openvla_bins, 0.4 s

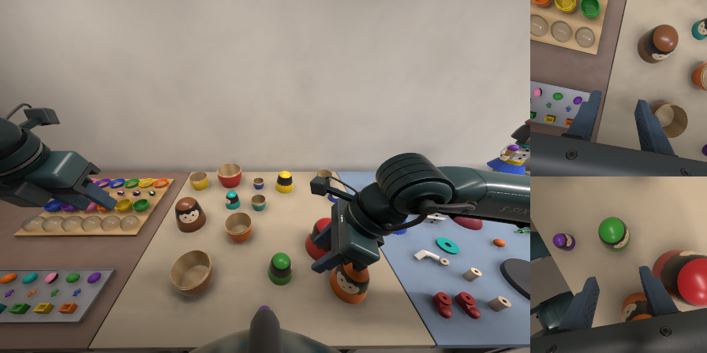R 110 153 354, -35 69 64, 29 -57 77, 49. L -319 50 332, 0 57 82, 100 0 1, 41. Base. Head 0 36. Camera 1256, 0 -81 -59

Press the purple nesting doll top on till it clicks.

75 173 117 131 84 117 114 128 128 128 128 128 128 95 128 128 128 128 128
